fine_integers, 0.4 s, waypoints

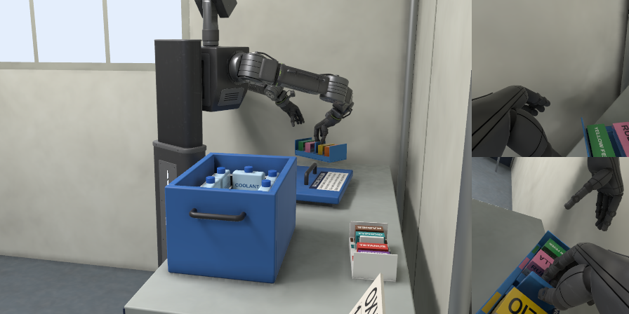R 536 -162 117, -11 1 -99, 10 99 -1, 3, tips 12 31 104, 19 47 106, 4 46 105, -8 35 48, -18 34 43. L 552 -19 183, 10 -34 -93, -96 -28 0, 81, tips 13 11 103, 18 -90 104, 3 -90 105, -10 -90 102, -24 -88 86. Base. Camera -1266 -1551 580, 66 71 -23, 73 -68 0
53591,-16201,11657,-1537,-30321,2,281,1202,3101,10443,1917,4665,10557,378,4619,10524,-807,3458,4801,-1787,3391,4326,55248,-1942,18329,23149,-17404,4292,8060,1253,1079,10306,1793,-8968,10402,336,-8958,10509,-1035,-9036,10235,-2362,-8777,8581,0,0,0

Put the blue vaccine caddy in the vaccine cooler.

53703,-16725,16927,-6534,-29630,-358,0,1476,5159,9589,1723,3557,10056,443,3698,10044,-893,3537,4725,-1781,3471,4337,55248,-1930,18313,23146,-17400,4290,8060,1264,1010,10332,1790,-8966,10414,345,-9009,10486,-1034,-8992,10218,-2375,-8774,8572,-16,3,1
